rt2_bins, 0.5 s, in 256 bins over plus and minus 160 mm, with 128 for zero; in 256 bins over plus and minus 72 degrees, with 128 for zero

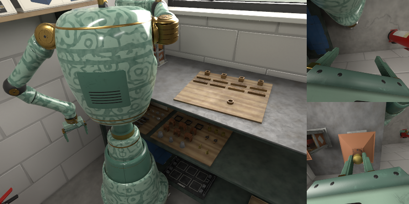R 538 4 1114, 0 0 -100, -87 50 0, 27. L 131 324 646, 1 1 -100, -56 83 0, 110. Base. Camera -834 -211 1497, 84 4 -54, 1 -100 -6

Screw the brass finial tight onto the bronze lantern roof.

0 128 128 128 129 128 24 255 128 128 128 128 128 128 0 128 128 128
